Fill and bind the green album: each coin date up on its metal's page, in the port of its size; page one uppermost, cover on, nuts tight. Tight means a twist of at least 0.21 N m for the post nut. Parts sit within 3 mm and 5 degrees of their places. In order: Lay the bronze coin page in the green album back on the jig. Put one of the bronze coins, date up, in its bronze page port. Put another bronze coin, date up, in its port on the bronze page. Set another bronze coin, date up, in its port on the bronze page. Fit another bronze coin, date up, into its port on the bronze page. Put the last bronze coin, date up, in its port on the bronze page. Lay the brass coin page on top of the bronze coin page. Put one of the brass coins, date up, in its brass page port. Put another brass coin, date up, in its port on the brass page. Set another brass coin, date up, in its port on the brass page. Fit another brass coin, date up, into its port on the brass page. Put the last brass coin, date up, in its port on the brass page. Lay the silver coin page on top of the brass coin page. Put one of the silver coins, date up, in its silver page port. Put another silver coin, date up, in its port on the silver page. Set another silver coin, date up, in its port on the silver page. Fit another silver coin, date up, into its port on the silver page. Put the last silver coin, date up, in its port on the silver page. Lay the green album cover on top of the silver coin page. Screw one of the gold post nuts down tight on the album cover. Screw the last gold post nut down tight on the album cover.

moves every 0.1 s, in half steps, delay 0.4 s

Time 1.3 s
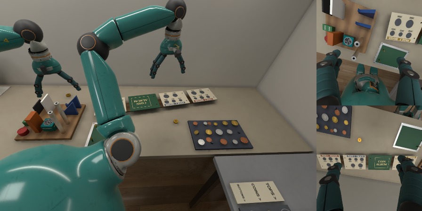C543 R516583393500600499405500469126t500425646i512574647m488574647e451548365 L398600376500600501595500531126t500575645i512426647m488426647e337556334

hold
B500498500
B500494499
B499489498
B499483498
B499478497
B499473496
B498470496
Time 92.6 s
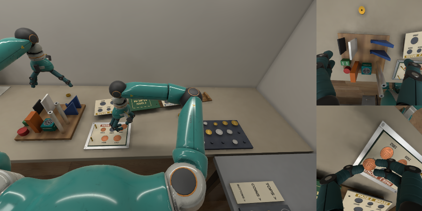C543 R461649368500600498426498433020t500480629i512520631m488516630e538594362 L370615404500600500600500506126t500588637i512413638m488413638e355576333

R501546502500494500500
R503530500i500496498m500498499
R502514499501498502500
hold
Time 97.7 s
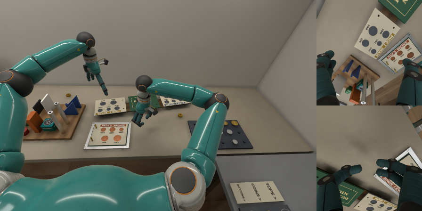C543 R493645373499600499437498423029t500476629i512523631m488522630e562592354 L428618410500600500565500424126t500586639i512415640m488415640e385576350

R589500505 L513564499500526500500
R575500504 L503544500500516500500
R561502503 L500528500
R538502501 L498514501
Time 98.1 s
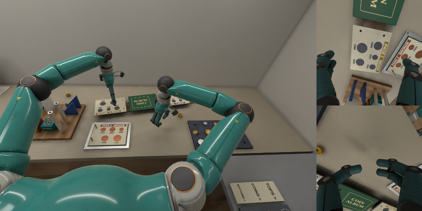C543 R515645374499600500437499423029t500476629i512523631m488522630e579591341 L442634411500600500534500406126t500586639i512415640m488415640e394583354

R520502501 L500504500500500500500
R508502501 L500500500
hold
hold
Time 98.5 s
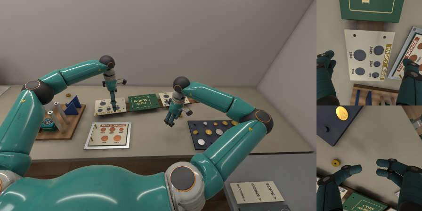C543 R530645375499600499437499422029t500476629i512523631m488522630e588589330 L443643411500600500524500403126t500586639i512415640m488415640e394589355

hold
L501508502503500500500
L501516502
L501528502
L501534502
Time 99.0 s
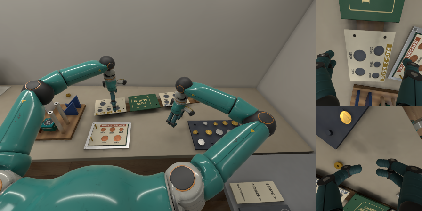C543 R532645375500600500437499423029t500476629i512523631m488522630e589589328 L443643411500600499524499403126t500586639i512415640m488415640e394589355

L500538500
L500534500t500495503i500502502m500502502
L500524500503500500500t500488507i500510507m500510507
L500512500t500488506i500511507
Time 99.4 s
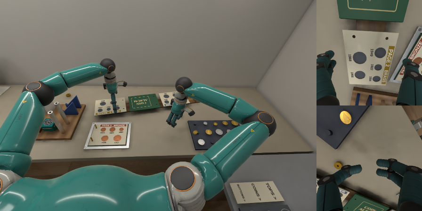C543 R532645375500600500437499423029t500476629i512523631m488522630e589589328 L443647412500600501524501403126t500586639i512415640m488415640e394590356

Lt500490504i500513505m500512505
Lt500492501i500514502m500514502
Lt500499500i500503501m500504501
Lt500491504i500508504m500508504
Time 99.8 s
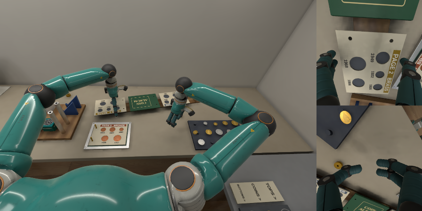C543 R532645375500600500437499423029t500476629i512523631m488522630e589589328 L443653412500600502524502403126t500579643i512420643m488420643e393594356

L500500500t500478507i500515506m500515506
Lt500474507i500520506m500520506
Lt500470507i500524504m500524504
hold
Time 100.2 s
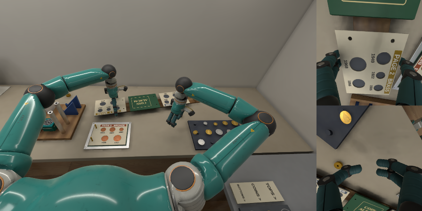C543 R532645375500600500437499423029t500476629i512523631m488522630e589589328 L443654412500600502524502403126t500575644i512428646m488428646e393594356

Lt500470507
Lt500470507i500522504m500522504
L500500500
L500490500
L500478497500498500500
L501470489500482500500
L500472479500462500500
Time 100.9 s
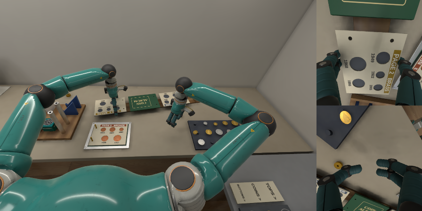C543 R532645375500600500437499423029t500476629i512523631m488522630e589589328 L443653412500600502524502403126t500574645i512430647m488430647e393594356

L501478467500446500500
L501484459498436501500
L502488456498432501500e477478491
L500492457498430501500e480478489
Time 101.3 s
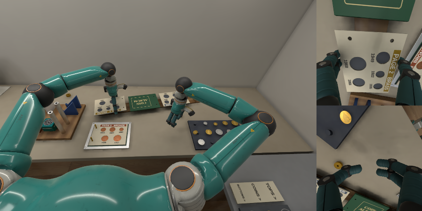C543 R532645375500600500437499423029t500476629i512523631m488522630e589589328 L443650411500600501529501404126t500574646i512430647m488430647e392592356

L499494459498428501500e482482492
R500502500 L499500459498428501500e483488493
L501496462498430501500e481488490
L501496462498430501500e482482489
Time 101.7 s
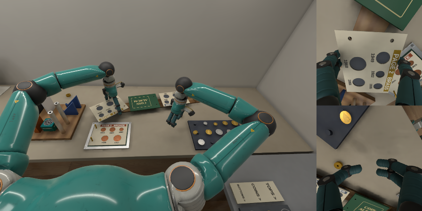C543 R532645375500600500437499423029t500476629i512523631m488522630e589589328 L443646403499600501567501426126t500574646i512430647m488430647e387588354

L500500460497430500500
L500498463499430498500
L500500463499428498500
L500498463498428501500
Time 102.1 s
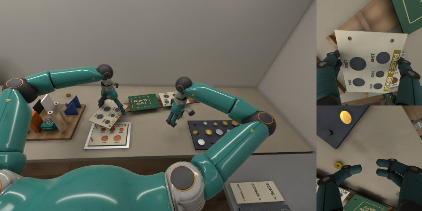C543 R532645375500600500437499423029t500476629i512523631m488522630e589589328 L443645394498600500595501470126t500574646i512430647m488430647e383584352

L501500462498430501500
L500500463499430498500
L500500463499430498500
L500500460497430500500e485480486
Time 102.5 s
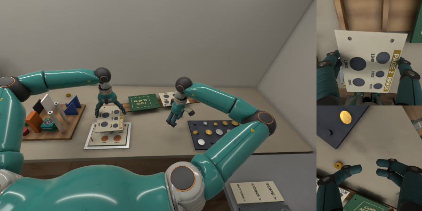C543 R532645375500600500437499423029t500476629i512523631m488522630e589589328 L443645386500600498598501521126t500574646i512430647m488430647e379582350

L501500459497430500500e488478486
L500500457500430500500e484480485
L500502457500432500500e484480485
L500504457499434498500
